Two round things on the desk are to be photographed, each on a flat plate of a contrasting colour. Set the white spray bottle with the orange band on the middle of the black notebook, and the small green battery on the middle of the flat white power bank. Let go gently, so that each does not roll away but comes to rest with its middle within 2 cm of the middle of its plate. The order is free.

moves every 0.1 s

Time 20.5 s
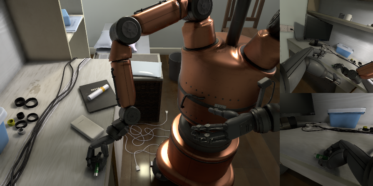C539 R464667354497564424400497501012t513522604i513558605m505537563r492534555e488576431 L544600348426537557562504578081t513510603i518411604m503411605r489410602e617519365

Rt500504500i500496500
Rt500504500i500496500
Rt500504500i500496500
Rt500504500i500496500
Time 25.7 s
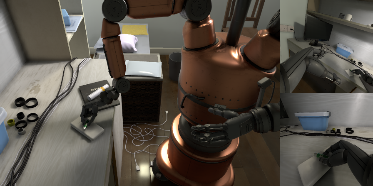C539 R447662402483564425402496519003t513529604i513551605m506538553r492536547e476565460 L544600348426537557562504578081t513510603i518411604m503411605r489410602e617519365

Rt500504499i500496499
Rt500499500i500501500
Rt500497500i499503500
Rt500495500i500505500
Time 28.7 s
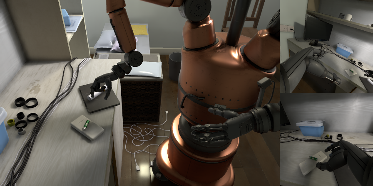C539 R460640419483564425402496519027t513512605i513566605m506536562r492534555e478543472 L544600348426537557562504578081t513510603i518411604m503411605r489410602e617519365

hold
hold
hold
hold
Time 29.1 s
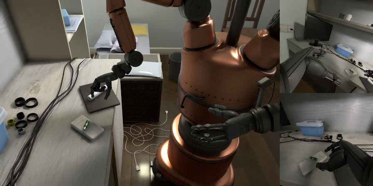C539 R460640419483564425402496519027t513512605i513566605m506536562r492534555e478543472 L544600348426537557562504578081t513510603i518411604m503411605r489410602e617519365

hold
hold
hold
hold
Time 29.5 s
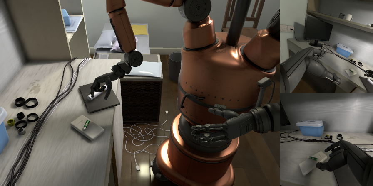C539 R460640419483564425402496519027t513512605i513566605m506536562r492534555e478543472 L544600348426537557562504578081t513510603i518411604m503411605r489410602e617519365

done
